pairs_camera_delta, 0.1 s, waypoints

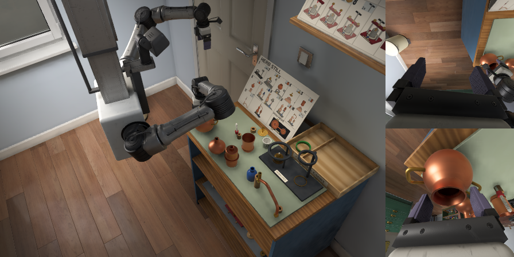R 57 -74 1642, 10 85 52, 99 -13 3, 80. L 62 -472 1703, 8 68 73, 30 68 -67, 94. Base. Camera 2115, -8 -68 -73

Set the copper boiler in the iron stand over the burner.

R: position x=+0 y=+6 z=+5 rotation rx=+0.1 ry=+0.3 rz=-0.3 grip=-40 | L: position x=+0 y=+0 z=+0 | base forward=+0 left=+0 turn_left=+0.0
